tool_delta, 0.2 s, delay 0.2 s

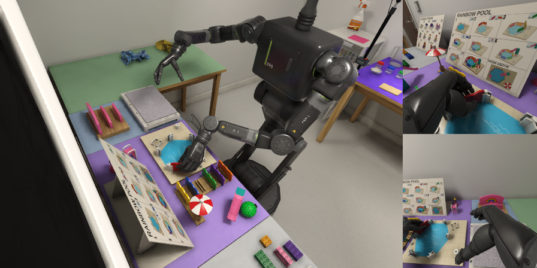R -104 620 995, 22 76 -61, -94 0 -34, 96, tips 15 -12 123, 21 106 124, 4 106 125, -13 107 122, -28 104 102. L -31 824 647, -59 81 -9, 1 11 99, 17, tips 15 -31 124, 21 -63 125, 4 -63 125, -12 -63 121, -27 -65 109. Base. Camera 884, 5 70 71, 100 -8 0

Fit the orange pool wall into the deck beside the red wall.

R500500500 L517493448495500507500t500500500i500500500m500500500r500500500l500499500 B500500500
